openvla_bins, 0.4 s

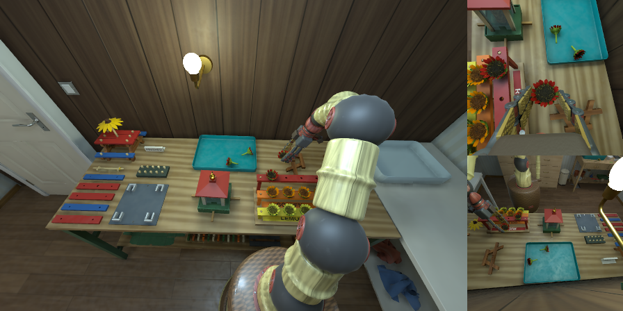R 281 -6 944, -32 56 77, 11 -78 61, 57. Base. Camera 927, 0 -67 -74

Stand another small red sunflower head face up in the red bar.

132 153 75 125 86 150 102 128 128 128
